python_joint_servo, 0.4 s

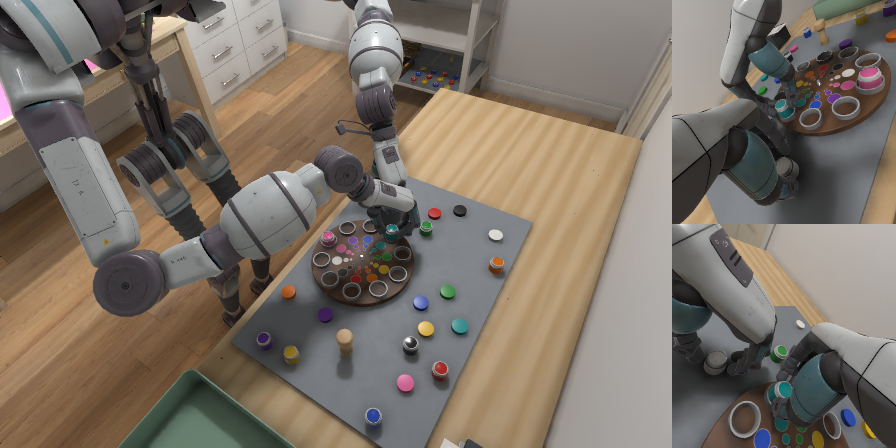R joints 56 25 -64 105 29 -69 33, 626 91 63, 1 0 -100, 82 57 1, 23, tips 21 33 153, 30 78 155, 6 76 154. L joints 63 61 -80 118 39 -44 35, 562 181 40, 0 0 -100, -82 57 0, 36, tips 21 -29 153, 30 -85 155, 6 -85 154. Torso joints 536. Base. Camera 930 -486 846, -42 50 -76, 82 56 -8
right.servo_j([0.973, 0.431, -1.114, 1.840, 0.499, -1.207, 0.573])
right.gripper.move(0.023)
right.move_thumb(0.021, 0.033, 0.153)
right.move_index(0.030, 0.078, 0.155)
right.move_middle(0.006, 0.076, 0.154)
left.servo_j([1.107, 1.068, -1.398, 2.066, 0.683, -0.765, 0.617])
left.gripper.move(0.036)
left.move_thumb(0.021, -0.029, 0.153)
left.move_index(0.030, -0.085, 0.155)
left.move_middle(0.006, -0.085, 0.154)
torso.move(0.536)
base.move(0.000, 0.000, 0.000)

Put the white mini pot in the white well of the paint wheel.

right.servo_j([0.964, 0.431, -1.117, 1.830, 0.491, -1.194, 0.571])
right.gripper.move(0.008)
right.move_thumb(0.023, 0.045, 0.150)
right.move_index(0.029, 0.068, 0.152)
right.move_middle(0.006, 0.074, 0.154)
left.servo_j([1.105, 1.067, -1.398, 2.064, 0.681, -0.764, 0.618])
left.gripper.move(0.022)
left.move_thumb(0.021, -0.035, 0.153)
left.move_index(0.030, -0.077, 0.155)
left.move_middle(0.006, -0.077, 0.154)
